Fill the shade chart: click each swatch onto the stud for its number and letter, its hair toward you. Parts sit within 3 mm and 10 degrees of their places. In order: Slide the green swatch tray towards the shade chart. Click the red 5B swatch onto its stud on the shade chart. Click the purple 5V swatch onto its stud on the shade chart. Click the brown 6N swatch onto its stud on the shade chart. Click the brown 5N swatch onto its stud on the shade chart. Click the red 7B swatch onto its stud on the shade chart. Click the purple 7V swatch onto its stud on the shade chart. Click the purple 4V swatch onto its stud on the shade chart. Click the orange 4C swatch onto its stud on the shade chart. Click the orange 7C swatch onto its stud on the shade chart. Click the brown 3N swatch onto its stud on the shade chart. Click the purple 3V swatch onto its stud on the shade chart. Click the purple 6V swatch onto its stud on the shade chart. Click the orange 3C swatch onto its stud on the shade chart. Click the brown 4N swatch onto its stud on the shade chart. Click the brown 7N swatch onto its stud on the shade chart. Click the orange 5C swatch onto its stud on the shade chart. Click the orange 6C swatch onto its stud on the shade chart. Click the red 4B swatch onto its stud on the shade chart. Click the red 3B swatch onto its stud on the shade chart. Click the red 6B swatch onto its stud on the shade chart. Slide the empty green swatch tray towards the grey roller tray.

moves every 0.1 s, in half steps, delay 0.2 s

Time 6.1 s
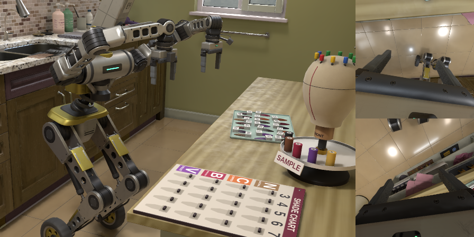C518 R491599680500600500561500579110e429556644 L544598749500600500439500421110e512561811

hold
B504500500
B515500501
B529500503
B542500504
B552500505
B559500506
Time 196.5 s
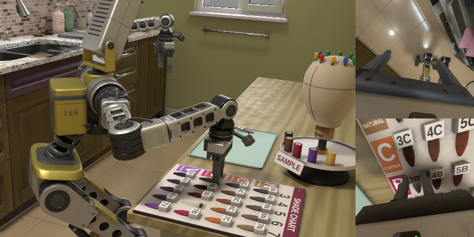C518 R535636536500600500465500406029e473596503 L491598739500600500534500406110e421561746

R500494500500500500510
hold
R500498500
hold
R500498500
R498486499
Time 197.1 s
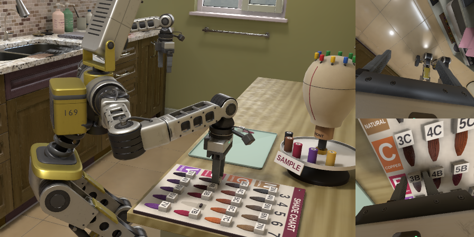C518 R535635536500600500465500406039e473596503 L491598739500600500534500406110e421561746

R499474502500498500500
R507472512500490500500
R515478527499480502500
R528482554500460500500
R537486578500440500500
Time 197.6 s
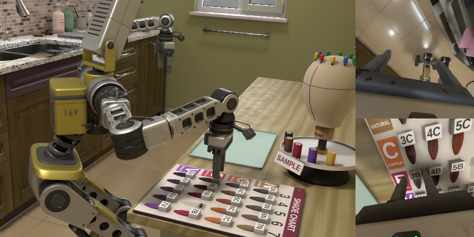C518 R536631537500600500468500405039e475595504 L491598739500600500534500406110e421561746

R547490602500424500500
R551494615500414500500e599490554
R552498620500410500500e598486564
R550498621502412501500e593486573
R547500622502412501500
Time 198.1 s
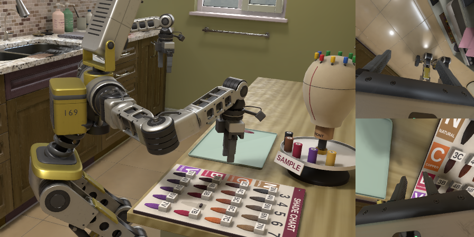C518 R546627560499600500525500403039e496594513 L491598739500600500534500406110e421561746

R545500624502410499500
R542500625501410498500
R540500625501410498500
R536502625502410499500
R533502627502410499500
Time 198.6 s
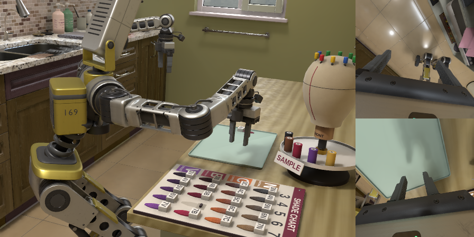C518 R557627589499600500584501446039e519591536 L491598739500600500534500406110e421561746

R531504628501410498500
R528506629501410498500
R527512629501410498500
R523518626502410501500
R520522616502418499500
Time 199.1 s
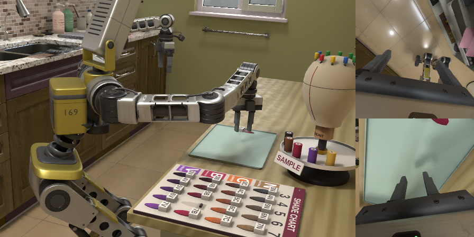C518 R566628624499600500596501527039e530590568 L491598739500600500534500406110e421561746

R514520600501430498500
R511514570501450498500
R506510542501470498500
R505506518501486498500
hold
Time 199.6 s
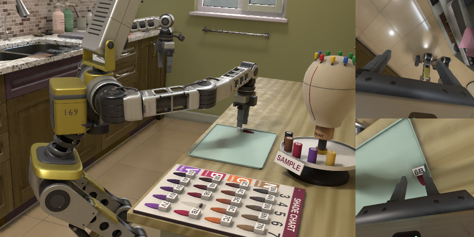C518 R571633656499600499550501586039e525589601 L491598739500600500534500406110e421561746

hold
hold
hold
R498506499
R498512501502500501500
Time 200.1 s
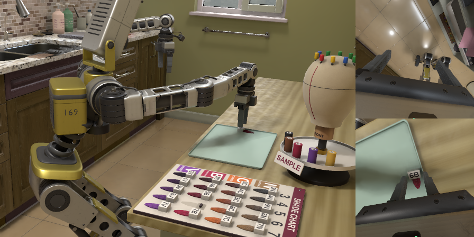C518 R571633658500600500545500589039e524589605 L491598739500600500534500406110e421561746

R498518501
R498518501
R500512500
hold
hold
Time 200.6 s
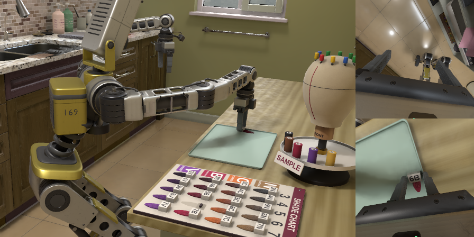C518 R571637658500600501545500589039e525591603 L491598739500600500534500406110e421561746

hold
R500500500500500500461
hold
hold
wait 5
R500492500
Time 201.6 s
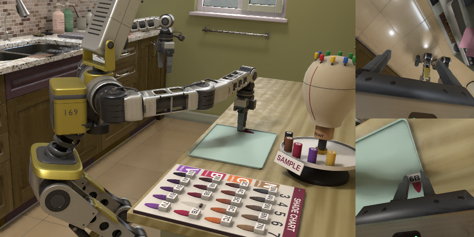C518 R571637658500600501545500589029e525591603 L491598739500600500534500406110e421561746

R500474500
R498462493500504500500
R497460480500512500500
R498462456500524500500
R495468425500538500500
R490474399500550500500
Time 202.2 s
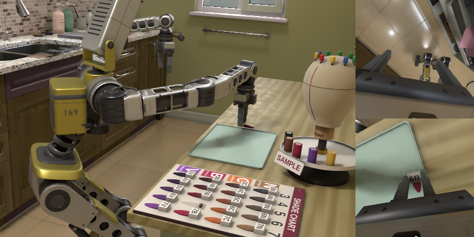C518 R570630656500600500549500587029e525588601 L491598739500600500534500406110e421561746

R487484383499560502500
R483492374499566502500
R480498371499568502500
R475500372499568502500
R473502373499568502500
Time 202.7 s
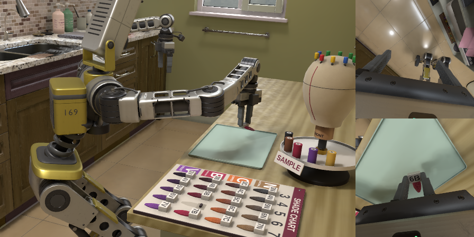C518 R568624630501600501583499555029e530588571 L491598739500600500534500406110e421561746

R471502373499568502500
R469502372499568502500
R466500375499568502500e440504399
R464500377499568502500e432502405
R461500378499568502500
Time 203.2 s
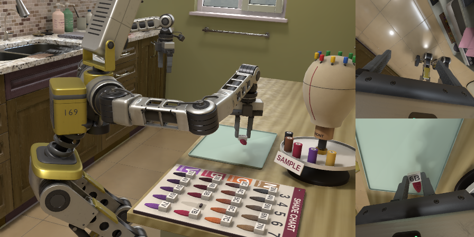C518 R561625595500600500600500495029e520591539 L491598739500600500534500406110e421561746

R459502377499568502500
R457500379499568502500
R454500380500566500500
R452500379500566500500
R450500381499568502500
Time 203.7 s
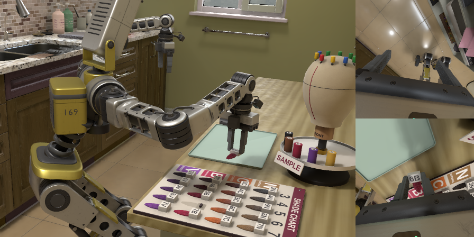C518 R550625562500600501577501437029e500593516 L491598739500600500534500406110e421561746

R447500382499568502500
R445502384498566501500e411512469
R442504385498566501500e411512478
R442506387499566502500e411498484 Le500500500
R444504394500562500500e411476492
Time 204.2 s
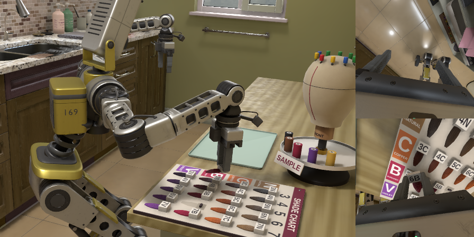C518 R537625530500600501525501403029e474595504 L491598739500600500534500406110e421561746

R447504405498556499500e417460498
R457502427498544499500e439460503
R472502452499530502500e465466504
R487502473500516500500e484474504
hold
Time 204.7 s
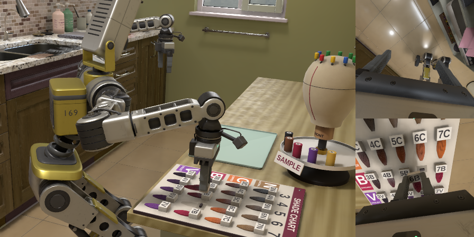C518 R522626503500600500471500404029e453589502 L490598739500600500534500406110e421561746

hold
hold
R502516501
R502532499
R502536499
